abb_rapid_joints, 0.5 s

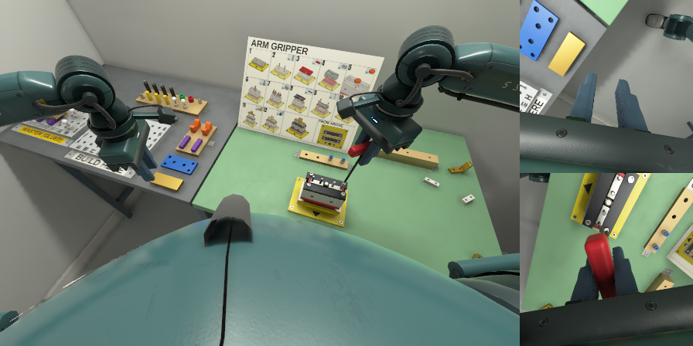R joints 88 67 -87 125 -90 91 -46, 367 -261 210, 0 1 -100, 97 23 0, 17. L joints 91 54 -96 118 -92 85 -26, 399 211 181, 0 0 -100, -100 -1 0, 24. Torso joints 491. Base. Head -6 55. Camera 101 -8 558, 57 -6 -82, -11 -99 0
T_ROB_R: MoveAbsJ [88.1,66.8,-87.5,124.6,-89.9,90.7,-45.7], vmax, fine, tool0;
T_ROB_R: g_MoveTo 16.8;
T_ROB_L: MoveAbsJ [91.1,54.1,-96.5,117.6,-92.1,84.9,-26.1], vmax, fine, tool0;
T_ROB_L: g_MoveTo 24.1;
Set_torso [491.2];
Set_base [0.0,0.0,0.0];
Set_head [-6.2,54.9];

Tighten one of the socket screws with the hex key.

T_ROB_R: MoveAbsJ [87.1,66.5,-86.6,124.4,-90.0,91.4,-113.7], vmax, fine, tool0;
T_ROB_R: g_MoveTo 0.0;
T_ROB_L: MoveAbsJ [91.0,54.1,-96.6,117.6,-92.3,84.8,-26.1], vmax, fine, tool0;
Set_torso [492.5];
Set_base [0.1,-0.1,0.0];
Set_head [-6.2,54.8];
